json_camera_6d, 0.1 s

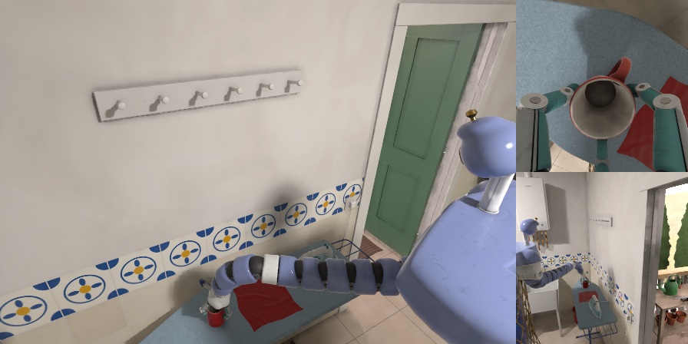R -175 570 1231, -22 75 63, 87 -15 48, 72, tips 0 -44 146, 38 23 146, -38 22 146. Camera 2049, 0 -88 -48
{"arm": {"position": [-0.175, 0.570, 1.231], "rotation": [-0.449, -0.649, 0.615, 0.867, -0.150, 0.475], "gripper": 0.072, "thumb": [0.000, -0.044, 0.146], "index": [0.038, 0.023, 0.146], "middle": [-0.038, 0.022, 0.146]}}

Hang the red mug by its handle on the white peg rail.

{"arm": {"position": [-0.176, 0.539, 1.215], "rotation": [-0.448, -0.651, 0.613, 0.867, -0.149, 0.476], "gripper": 0.057, "thumb": [0.000, -0.009, 0.134], "index": [-0.004, -0.002, 0.125], "middle": [0.003, -0.002, 0.125]}}
